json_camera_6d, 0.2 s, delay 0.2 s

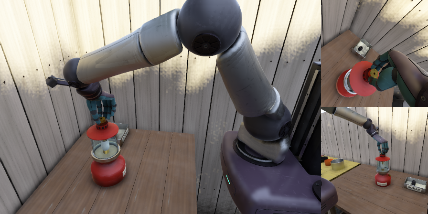R -219 41 703, -1 89 46, 8 -46 88, 21, tips 15 30 124, 21 65 125, 4 67 125, -13 61 121, -28 63 109. Base. Camera 1457, 1 -89 -46
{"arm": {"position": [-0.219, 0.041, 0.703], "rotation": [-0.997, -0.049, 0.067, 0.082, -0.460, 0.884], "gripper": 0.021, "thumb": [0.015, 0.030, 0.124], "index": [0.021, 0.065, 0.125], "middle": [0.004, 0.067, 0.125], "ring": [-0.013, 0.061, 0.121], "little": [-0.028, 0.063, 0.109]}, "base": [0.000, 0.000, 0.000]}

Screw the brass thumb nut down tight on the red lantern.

{"arm": {"position": [-0.219, 0.041, 0.705], "rotation": [-0.647, -0.352, 0.677, 0.763, -0.296, 0.575], "gripper": 0.006, "thumb": [0.018, 0.058, 0.112], "index": [0.020, 0.049, 0.120], "middle": [0.005, 0.055, 0.121], "ring": [-0.013, 0.061, 0.121], "little": [-0.027, 0.062, 0.110]}, "base": [0.000, 0.000, 0.000]}
